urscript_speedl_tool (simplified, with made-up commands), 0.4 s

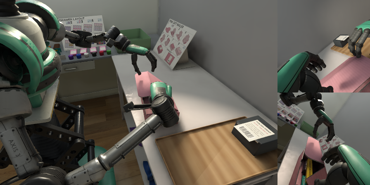R 50 401 509, -1 84 54, 5 -54 84, 50, tips 15 14 125, 21 79 125, 4 79 125, -12 80 122, -28 82 110. L 22 357 666, 28 93 -23, -94 31 11, 50, tips 15 -14 125, 21 -80 125, 4 -79 125, -13 -80 122, -27 -82 109. Base. Camera 1346, -2 59 81, 100 3 0

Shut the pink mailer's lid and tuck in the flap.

right: speedl(in_tool([0.000, 0.000, 0.000, 0.00, 0.00, 0.00]), a=5)
right: rq_move(123)
right: set_thumb([0.000, 0.000, 0.000])
right: set_index([-0.001, 0.003, -0.002])
right: set_middle([0.000, 0.000, 0.000])
right: set_ring([0.000, 0.000, 0.000])
right: set_little([0.000, 0.000, 0.000])
left: speedl(in_tool([0.059, 0.001, 0.057, -0.29, -0.38, -0.38]), a=5)
left: rq_move(122)
left: set_thumb([0.000, 0.000, 0.000])
left: set_index([0.000, 0.000, 0.000])
left: set_middle([0.000, 0.000, 0.000])
left: set_ring([0.000, 0.000, 0.000])
left: set_little([0.000, 0.000, 0.000])
set_base([0.000, 0.000, 0.000])
